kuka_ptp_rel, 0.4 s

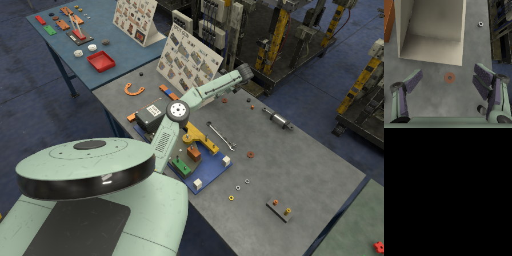R joints -2 104 99 45 -76 -93 78, 949 -149 73, 34 37 -86, 86 -50 12, 106. Torso joints 613. Base. Camera -41 -262 1005, 59 17 -79, 28 -96 0

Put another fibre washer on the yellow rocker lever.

PTP_REL {A1 0.66, A2 -0.62, A3 0.20, A4 -0.97, A5 0.50, A6 0.45, A7 0.11}
